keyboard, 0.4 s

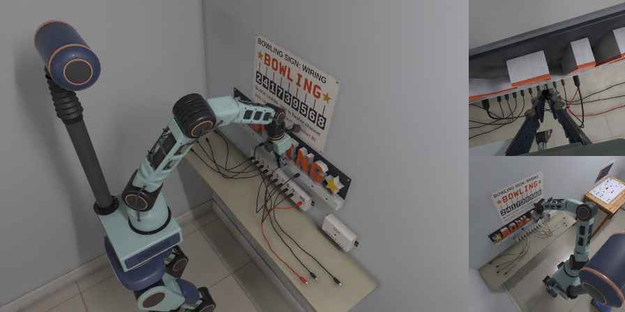R 192 970 991, 21 97 15, 57 0 -82, 12. Base. Camera 1205, 0 68 73, 100 -1 0

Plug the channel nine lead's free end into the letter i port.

> d12 r1 w8 x12
